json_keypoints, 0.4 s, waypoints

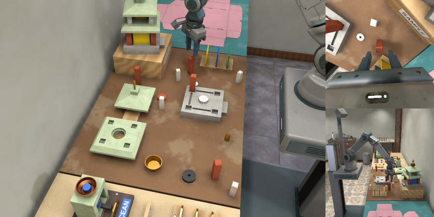R 542 -201 129, 0 1 -100, 71 -71 0, 44. Base. Camera 383 860 873, 18 -67 -72, -96 -26 0
{"arm": {"points": [542.0, -201.1, 249.4, 519.3, -177.9, 129.5, 564.7, -223.2, 129.3]}, "base": [0.0, 0.0, 0.000]}

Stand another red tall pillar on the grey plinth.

{"arm": {"points": [541.9, -201.0, 203.1, 518.5, -178.7, 83.2, 564.3, -223.6, 83.1]}, "base": [-0.1, 0.0, 0.000]}
